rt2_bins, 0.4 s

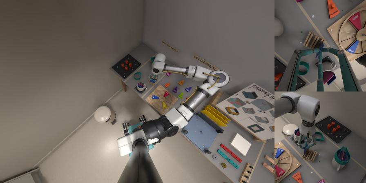R 483 -345 931, -2 1 -100, -76 65 2, 4, tips 0 -9 200, 7 4 201, -7 4 200. Base. Camera 108 -29 1782, 34 -12 -93, -35 -94 0

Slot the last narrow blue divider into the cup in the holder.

0 128 137 180 128 128 124 207 128 150 119 107 115 115 154 112 115 128 128 128
